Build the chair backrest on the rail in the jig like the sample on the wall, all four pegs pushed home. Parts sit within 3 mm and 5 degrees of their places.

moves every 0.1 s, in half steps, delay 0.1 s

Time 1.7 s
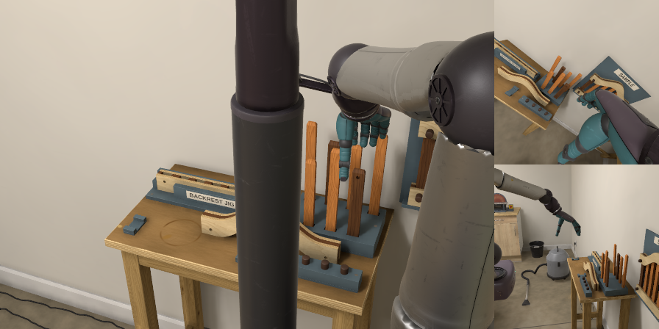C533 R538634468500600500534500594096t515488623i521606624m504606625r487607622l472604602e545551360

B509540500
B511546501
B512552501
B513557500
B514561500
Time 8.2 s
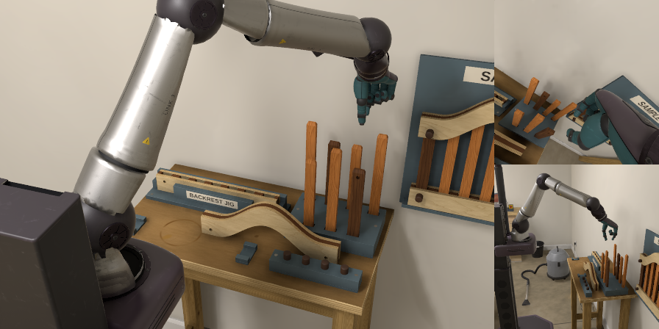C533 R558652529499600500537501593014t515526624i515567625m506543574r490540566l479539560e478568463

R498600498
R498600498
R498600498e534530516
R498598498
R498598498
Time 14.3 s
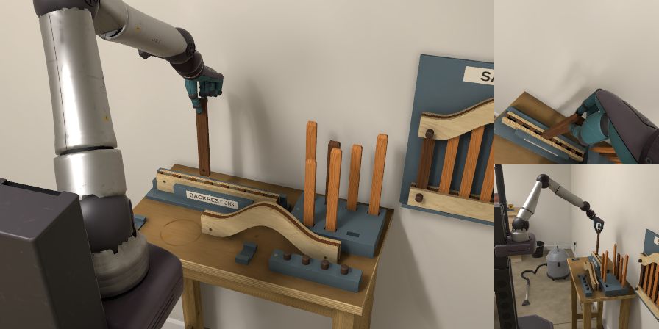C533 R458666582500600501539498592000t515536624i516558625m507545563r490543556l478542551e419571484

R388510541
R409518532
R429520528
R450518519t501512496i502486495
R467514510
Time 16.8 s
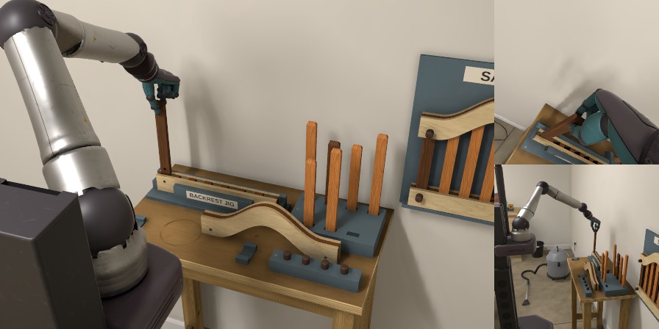C533 R438674592501600502541498591000t515536624i516558625m507545563r490543556l478542551e405582490

hold
hold
hold
R501510494502500500500
R501524490504502499500
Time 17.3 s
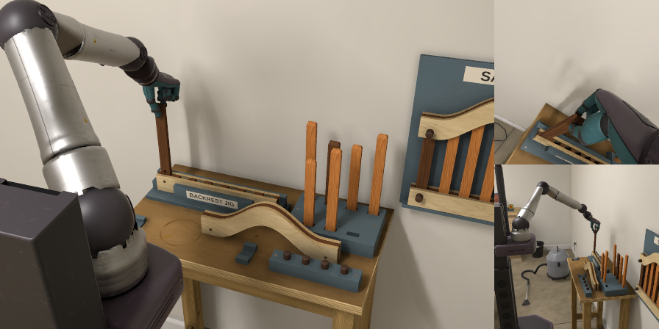C533 R438675592501600502541498591000t515536624i516558625m507545563r490543556l478542551e405582490

R498538488t502512497
R499540490504502499500
R501530494
R501516496
hold
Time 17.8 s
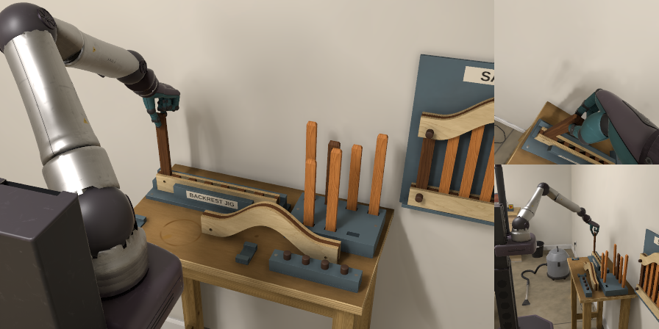C533 R438682591501600504542495591000t515536624i516557625m507545563r490543556l478542551e404584491

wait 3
Rt501506498i501493498
R502496498t500501500i500499500
R502484498t500498500i500502500
R504466497t500496500i499504500
R515440492500500498500t500490500i499509500m500500502r500499502l500499501
R530424482m500497504r501496504l500500503
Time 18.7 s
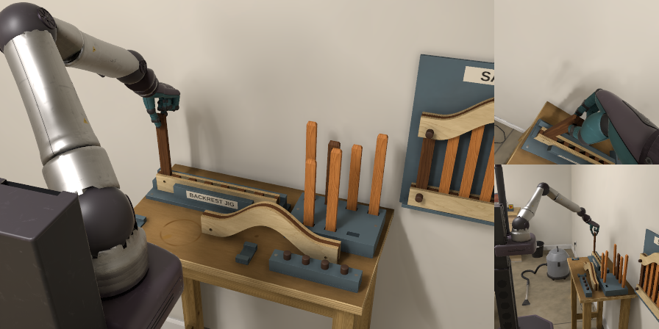C533 R439678591501600504542496591008t515531625i515562625m507545563r490543556l478542551e404583489

R564432465497498494500t500495500m500499507r500499505l500499503
R594452449495498493500m500500504r500499503l501498506
R617470440493498493500m500500503r500501505
R624480435493498493500m500500502l500500503
R628482432493498491500l500500502
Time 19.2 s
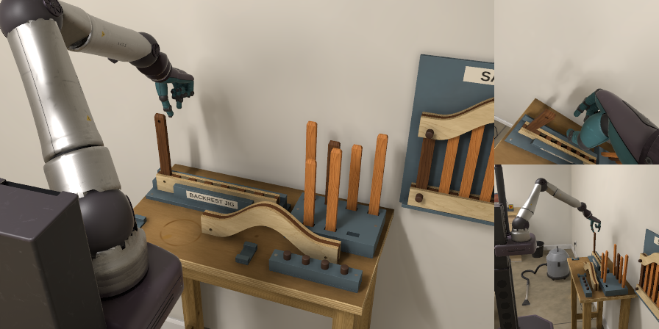C533 R454668583505600502541496591015t515526625i515568626m507543569r490541563l478539558e414573484

R628484432495498491500m499500502r500500502e568466481
R628482432495498491500m499500502e568470481
R628484432493498491500m500500502r500499501l501500501
R630482432493498491500m500500502r500499501
R628484432493496491500m500500502
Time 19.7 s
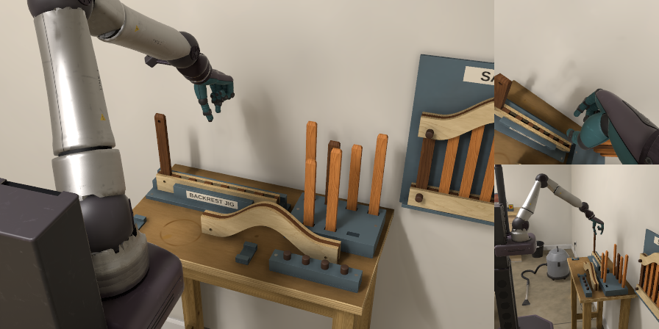C533 R482665568512599497539498592015t515526625i515568626m506543572r490541566l479539560e428567480

R630484430495498491500m500501502
R628484430495498493500
R628486428495498495500
R625488425
R625488421497500496500
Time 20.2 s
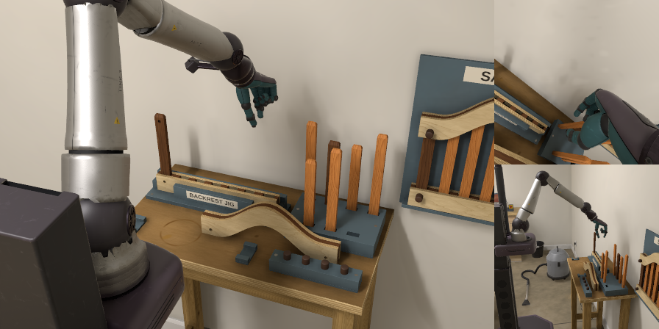C533 R508662555517598493537500593015t515526625i515568626m507543574r490540566l479539560e445563474

R620492419500500498500
R613506424
R600526432e576508480
R568552453
R539576473
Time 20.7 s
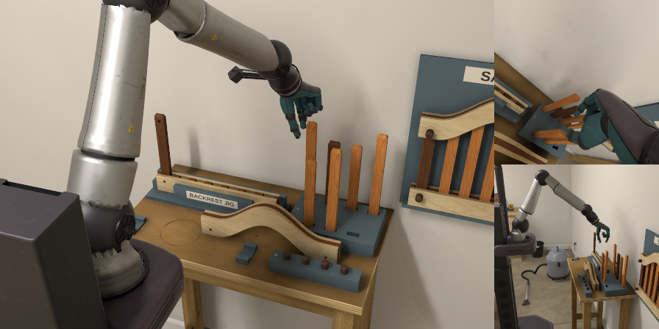C533 R529664541518598493537500593015t515526625i515568626m507543574r490540566l479539560e460563469

R515590488
R503592494
R499584496
R499568496
R500544498
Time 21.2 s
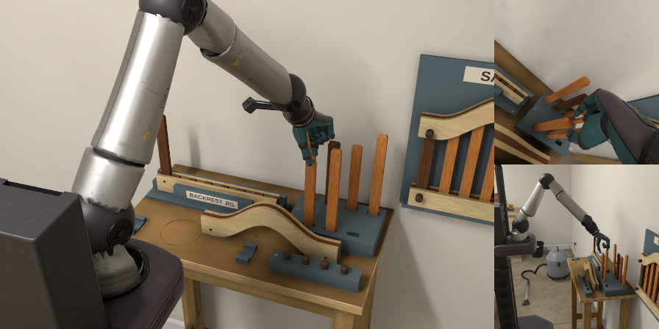C533 R532681539518598493537500593015t515526625i515568626m507543574r490540566l479539560e472569471

hold
hold
hold
R498500498
hold
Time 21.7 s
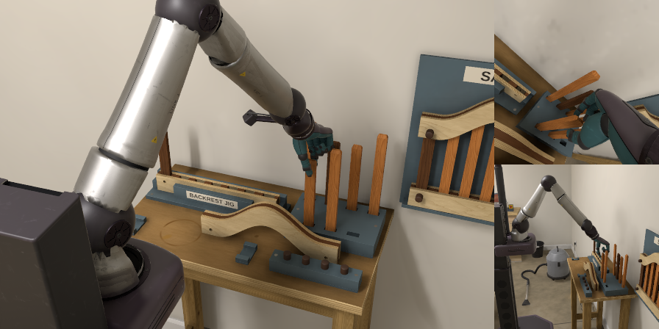C533 R532685539518598493537500593015t515526625i515568626m507543574r490540566l479539560e475570471

hold
Rt500506500i500494500
R500500498
R500502498t500506500i500494500
Rt500505500i501494500
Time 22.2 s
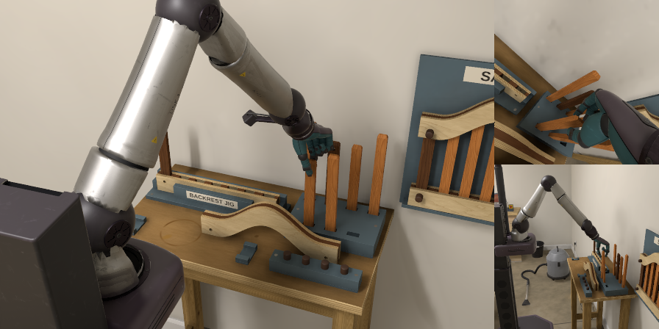C533 R532686539518598493537500593008t515531625i515563626m507544574r490540566l479539560e475570471

R500502498t500505500i501494500
R500502498t500505500i501494500
Rt500501500
R500498498t501506498i501493498m500500499r500500499l500500499
Rt502511496i502488495m500500497r500500497l500500497
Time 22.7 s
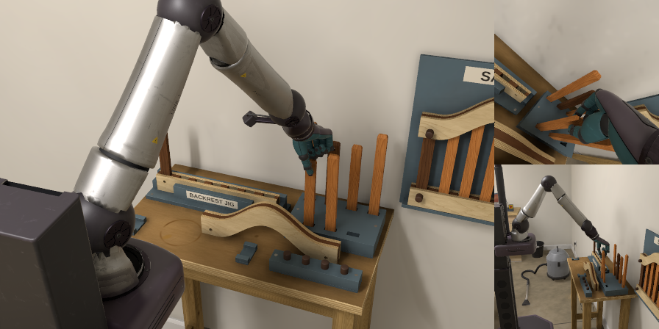C533 R532686539518598493537500593002t515534625i516558626m506544574r490540566l479539560e476570471

R500494498t502516494i502486494
R500480498m500500497r500500497l501500497
R498462498t501516495i502485495m500500497r500500497l501501498
R498436498t501515495m500500497l501501498
R498416500m500500497r500500497l500500498
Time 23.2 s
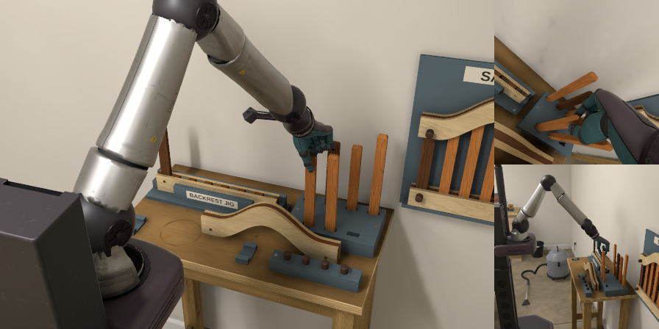C533 R532680539518598493537500593000t515536624i516557626m507544569r490540561l479540555e472568470

R499406506
R498408514i503485494m500500497r500501497l500500498
R492428527
R483450539
R463474543t502515495m500500497r499501498l500501498
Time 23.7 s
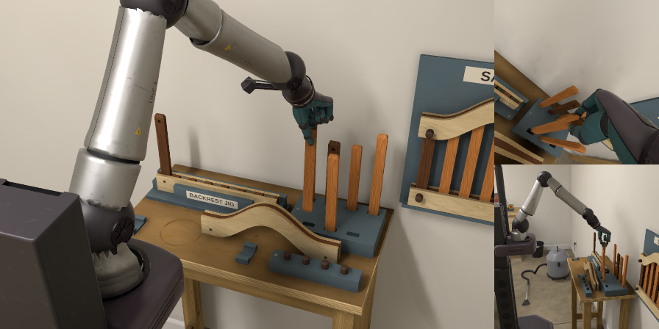C533 R531666543518598493537500593000t514536624i517557626m507544566r491541558l479540553e461564471

R446488546
R422498547
R404500551502502500500t503515495m500501499r500502499l500501499
R390502555
R381502558
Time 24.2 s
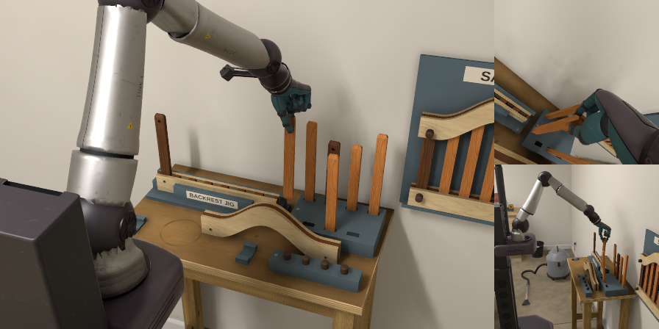C533 R516664554518598493538499592000t515536624i517557626m507545563r490543556l478542551e450564476

R377502559e398514536
R375502559e394520534
R373500561e393524530
R373500561500502498500e397530526
R375500561e398534524
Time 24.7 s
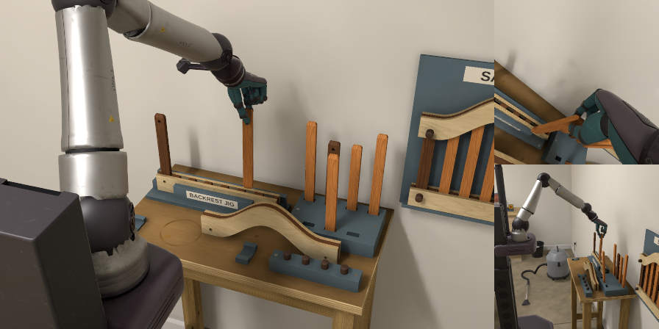C533 R491665566518598493538499592000t515536624i517557626m507545563r490543556l478542551e429568482

R375502561e400538521
R377502559502502500500e404540519
R377502559e409542516
R384506552e419544513
R393512545e429544512
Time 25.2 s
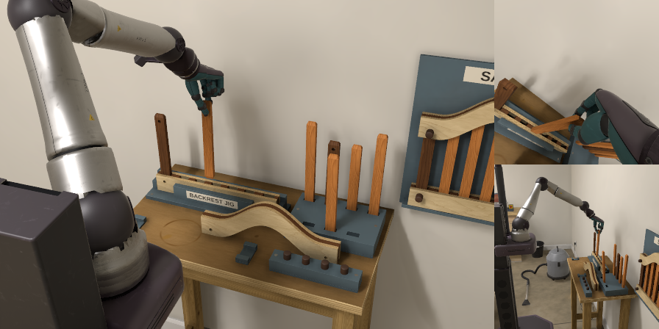C533 R463666580518598494540499592000t515536624i517557626m507545563r490543556l478542551e410576486

R412518534e441540512
R431520525e453536510
R452518517
R469514510
R482506504
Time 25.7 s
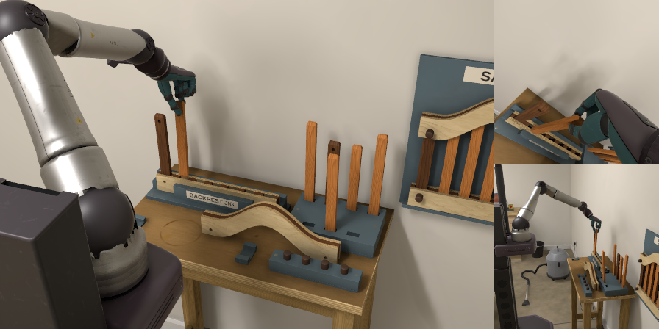C533 R451670585518598494540499592000t515536624i517557626m507545563r490543556l478542551e401582487

hold
hold
R502498498
hold
Rt504515495
R502498498502500500500
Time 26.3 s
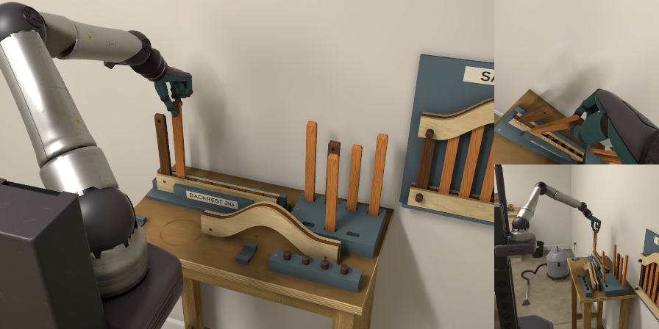C533 R450670585518598494540499592000t515536624i517557626m507545563r490543556l478542551e401583487

R502498498504502499500
R501498496506504497500
R501496496506504497500
R501496496506504497500
hold
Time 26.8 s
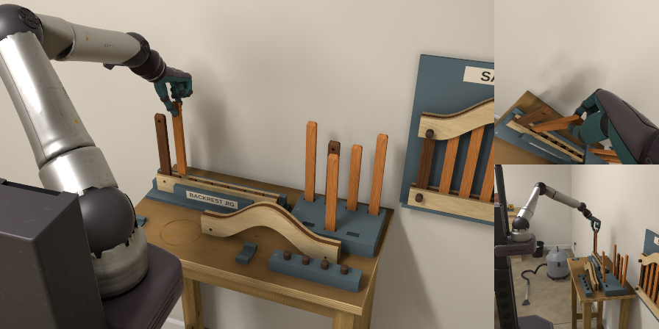C533 R450670585519598496541495591001t516535624i517557626m507545563r490543556l478542551e399584487

hold
hold
hold
R501502492500496500500
R500504488500494500500
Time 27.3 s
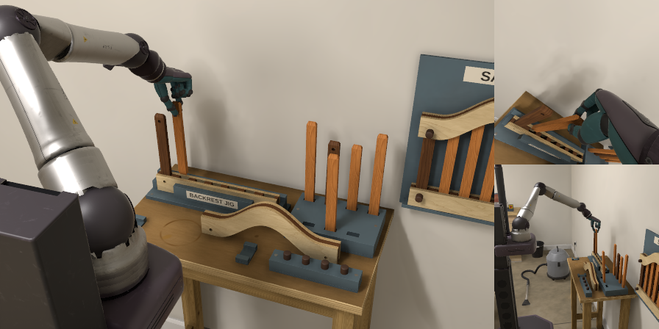C533 R451670585520598497542494591001t517535624i517557626m507545563r490543556l478542551e398584487

R502508488500492500500
R503510492500492500500
R503516496
R504520497500496500500
R502516500
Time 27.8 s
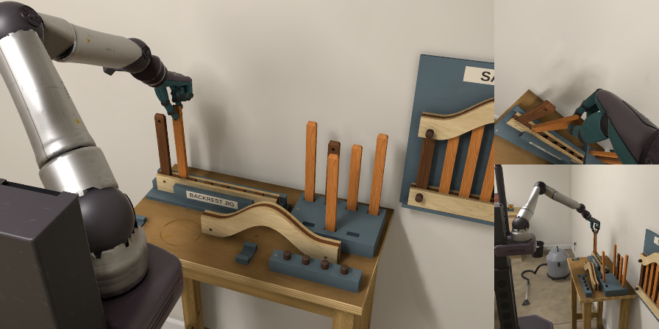C533 R451673584520598498538495593001t517535624i517557626m507545563r490543556l478542551e400582487

hold
R502502498
hold
hold
Rt501515495
R502504500498500500500
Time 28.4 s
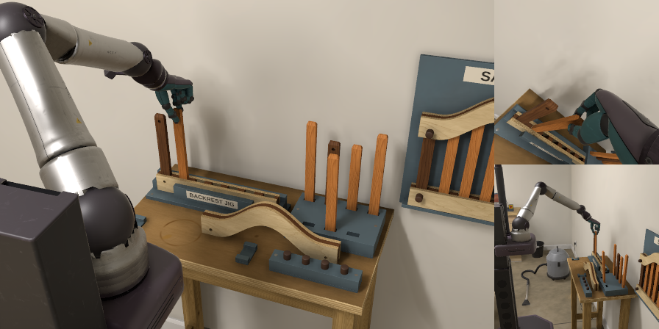C533 R451674584520598498537494593001t516535624i517557626m507545563r490543556l478542551e401583487

R501518506494498501500
R501532510
R503540508496498501500
R503536504
R502522500
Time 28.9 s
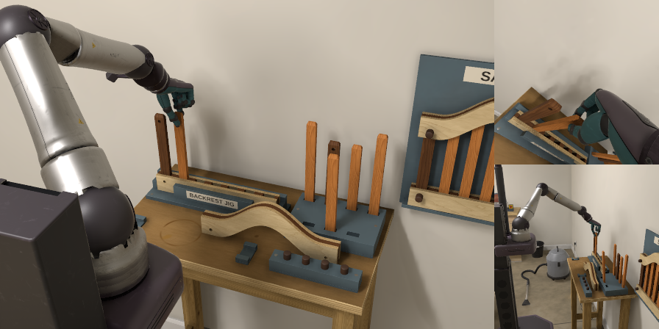C533 R451680586520598495536497593001t516535624i517557626m507545563r490543556l478542551e402586491

hold
hold
hold
Rt501508498i501492498
R501496496t501500500i500499500
R501484496t500498500i500502500
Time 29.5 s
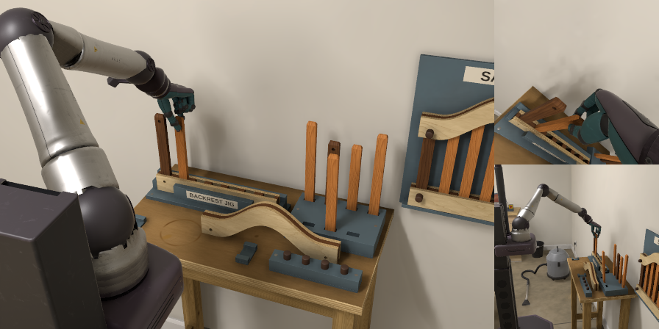C533 R451681586520598495536497593002t516535625i517558626m507545563r490543556l478542551e402587492

R503468496t500496500i500504500
R513442490500500502500t499490499i499511499m500500502r500499502l500499501
R530424482501500504500t500488500i499513499m500497504r500496504l501497503
R564430465501500508500t500492500i499509499m500500505r500499505l500499504
R596450449501500510500t500497500i499504500m500500506r500499503l500499503
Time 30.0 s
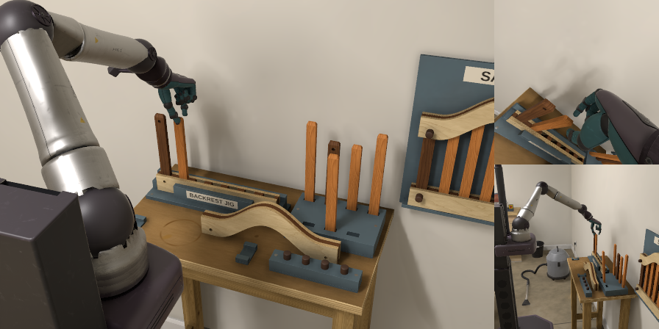C533 R455671584518598495536498593019t516523624i516571625m507543566r490541559l478540553e406580487

R619468438504500512500m500500506r500501505l501499506
R628478432504502514500m500500505
R628478430504502514500m499500504
R628480430504502514500r500500502e620454464
R630478430504500514500e618462460
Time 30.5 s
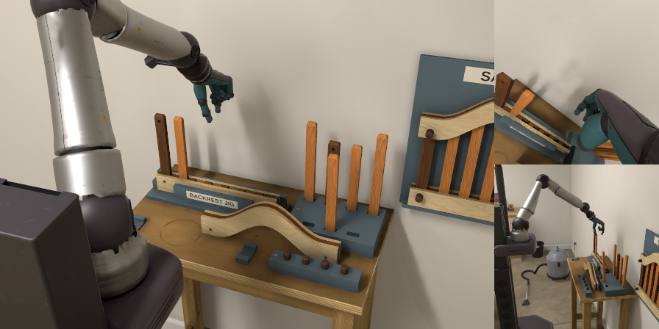C533 R479666571509600497537499593020t516523624i515572625m506544574r490541565l479539559e429567481

R630480430504500512500r500499501
R630480430504500512500r500499501
R630482428503500510500
R630486428503502508500
R630488428503502506500
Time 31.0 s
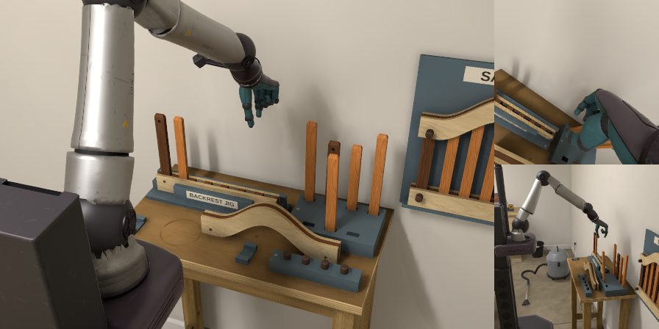C533 R505663558502600499537500593020t516523624i515572625m506544574r490540566l479539559e451563473

R627490426
R625492427
R625494427
R623496427
R620504430e565522489
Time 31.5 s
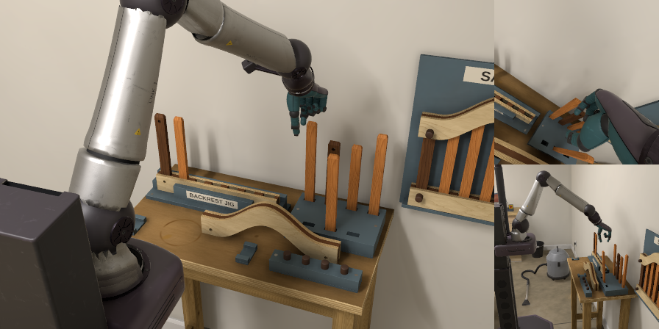C533 R530662543500600500538500593020t516523624i515572625m506544574r490540566l479539559e465564468

R608520435e566526495
R575546454e561530502
R543568474e555530507
R517574490e543528508
R503566496500500500500e535524507
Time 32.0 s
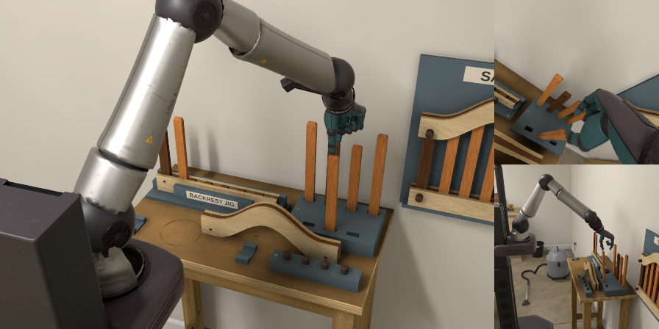C533 R546669535500600500538500593019t515524624i515572625m506544574r490540566l479539559e477569467

R495554495i500499500e525520507
R496552497t500495502e521516505
Rt500490504e518514502
Rt500497501
Rt499500500
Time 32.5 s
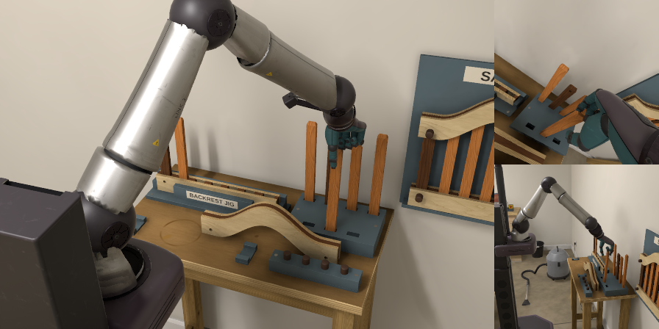C533 R545677535500600500538501593021t515521625i515571625m506544574r490540566l479539559e480572469

Rt500501500
hold
hold
R496498501
hold
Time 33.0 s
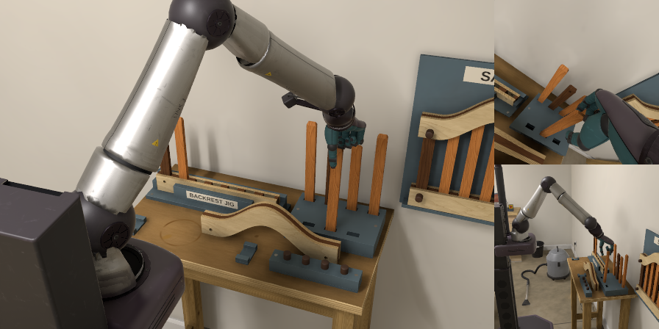C533 R545676535500600500538500593020t515522625i515571625m506544574r490540566l479539559e480572468

hold
hold
hold
R500498502t500506500i500495500
R503500506
R503502508t500506500i500495500
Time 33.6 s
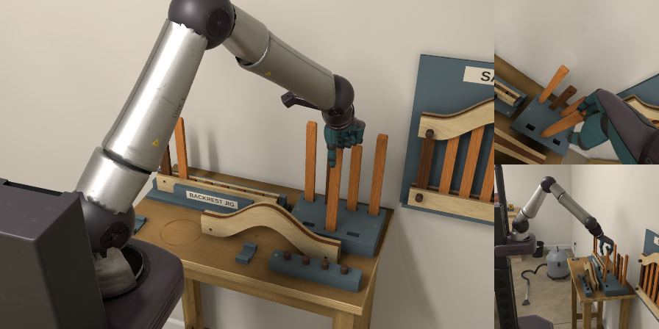C533 R545676536500600500538500593014t515526625i516568626m506544574r490540566l479539559e480572469

R503502510t500506500i500495500
R501502506t500505500i500495500
R500502502t500506500i500494500
Rt500506500i500494500
R500502498t499506500i500494500
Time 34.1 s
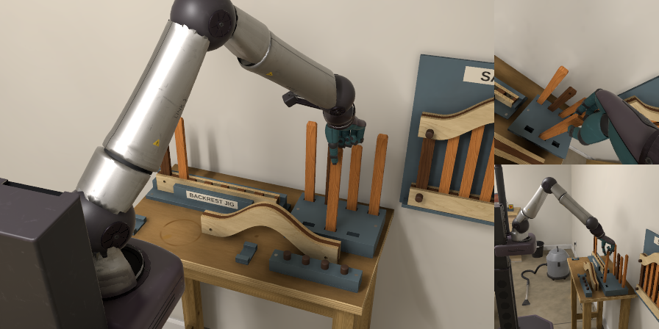C533 R546677537500600500538500593003t515535625i516560626m506544574r490540566l479539559e480573470

R498500498t500506500i501494500
Rt500505498i501494498
R498498498t501511496i502489496m500500497r500500497l500501498
R498494498t502515494i503485494l501500497
R497480492i502486494m501500497r500500497l501500497
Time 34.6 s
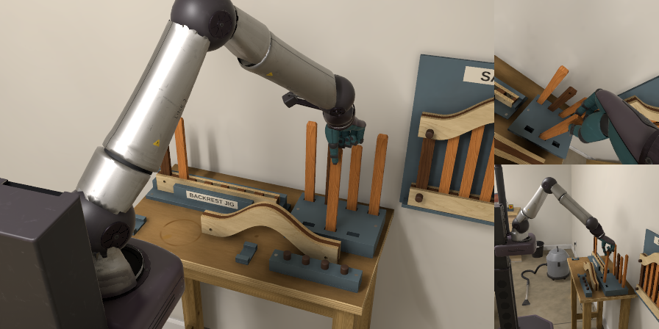C533 R546677537500600500538500593000t515536625i516558626m506544572r490540564l479539558e480573470

R494462489t502516494i502484494m501500497r500500497l501500497
R494436483m500500497r500500497
R492418485m500500497r500500497l500500498
R493414493m500500497r500500497l500500498
R491424505
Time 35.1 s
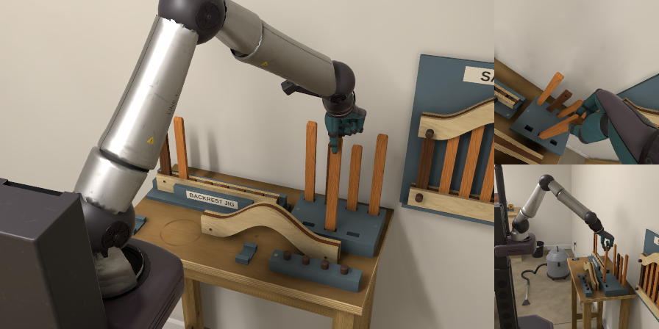C533 R545664535500600500538500593000t515537624i516558626m507544567r491540559l479539553e475568466

R481446523m500500497r500501497l500501498
R470466534
R451478543m500500497
R434484549r499501499l500501499
R412488554502500500500
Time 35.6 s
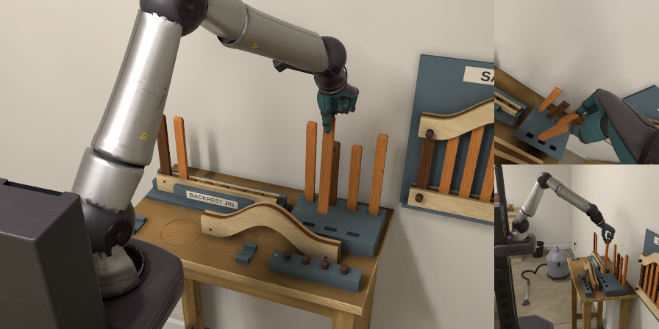C533 R536658543500600500538500593000t515537624i516558626m507544564r490541557l479541551e468565468

R397492558
R385496560504500499500m500501499r500502499l500501500e435486513
R379498561
R377496561504502497500
R377496561
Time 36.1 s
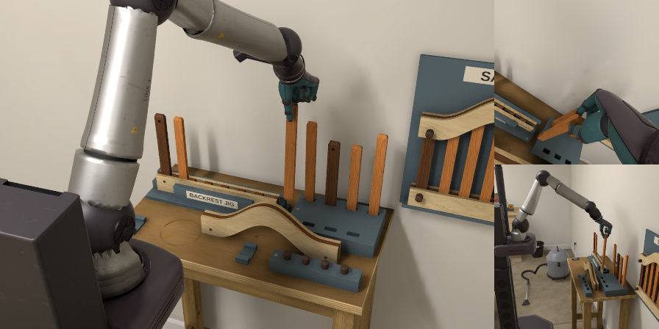C533 R513657556501600502538498592000t515537624i516558626m507545563r490543556l478542551e456562470

R377496561
R377498561504502499500
R375498561
R375498561
R377498559502500500500
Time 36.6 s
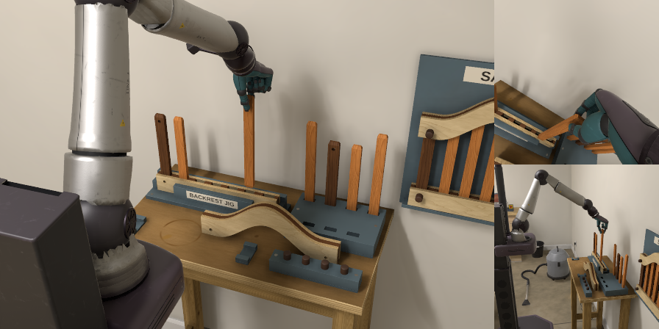C533 R491657567501600503539496592000t515537624i516558626m507545563r490543556l478542551e442562473

R379498559504500497500
R386504552
R395510544
R412516534
R431520525
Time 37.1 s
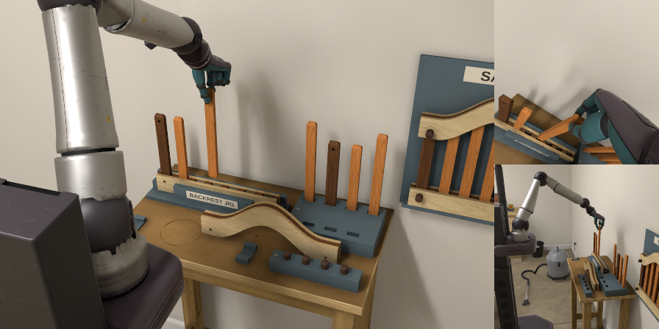C533 R468658578502600505539495592000t515537624i516558626m507545563r490543556l478542551e427566478

R452518519
R469512510
R484506504
hold
R500500498
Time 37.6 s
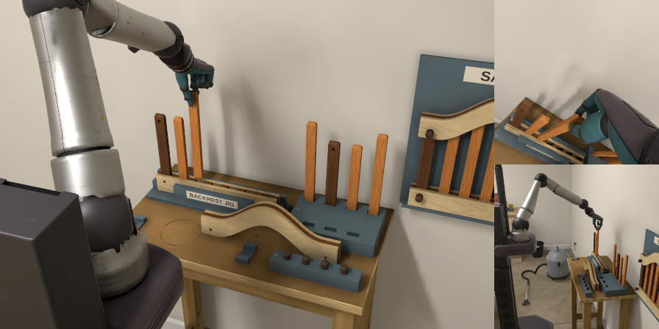C533 R461661581502600505539495592000t515537624i516558626m507545563r490543556l478542551e423568480

hold
hold
hold
hold
R503498496
hold
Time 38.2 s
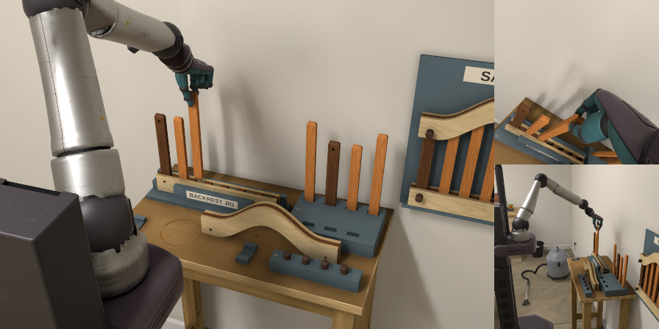C533 R461661581502600505539495592000t515537624i516558626m507545563r490543556l478542551e423568480

hold
hold
hold
R502500500
R502504502
